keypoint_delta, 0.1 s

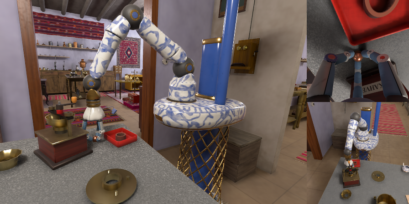R -255 331 696, 2 100 -1, -7 0 -100, 21, tips 0 -18 146, 16 9 147, -17 10 147. Base. Camera 1140, 1 22 98, 100 -4 0

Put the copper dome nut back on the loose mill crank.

R500500500499500483501500517t500517492i479488487m521488488 B500500500
